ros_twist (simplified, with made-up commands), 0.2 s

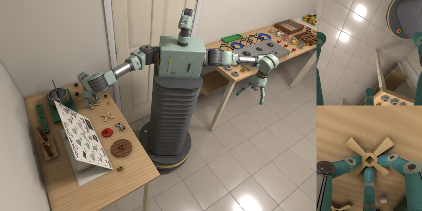R 106 -610 15, 0 0 -100, 29 -96 0, 23, tips 0 -23 147, 21 13 147, -9 6 147. L 241 441 286, 1 0 -100, 0 -100 0, 142, tips 0 82 147, 71 -41 147, -71 -41 147. Base. Camera 1122 -224 1113, -68 7 -73, 3 100 7

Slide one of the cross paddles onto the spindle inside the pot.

right_twist: {linear: {x: 0.000, y: 0.000, z: 0.000}, angular: {x: 0.00, y: 0.00, z: 0.00}}
right_gripper: {position: 0.019}
right_thumb: {thumb_x: 0.000, thumb_y: 0.000, thumb_z: 0.000}
right_index: {index_x: 0.000, index_y: 0.000, index_z: 0.000}
right_middle: {middle_x: 0.013, middle_y: -0.007, middle_z: 0.000}
left_twist: {linear: {x: 0.000, y: 0.000, z: 0.000}, angular: {x: 0.00, y: 0.00, z: 0.00}}
left_gripper: {position: 0.142}
left_thumb: {thumb_x: 0.000, thumb_y: 0.000, thumb_z: 0.000}
left_index: {index_x: 0.000, index_y: 0.000, index_z: 0.000}
left_middle: {middle_x: 0.000, middle_y: 0.000, middle_z: 0.000}
cmd_vel: {linear: {x: 0.000, y: 0.000}, angular: {z: 0.00}}
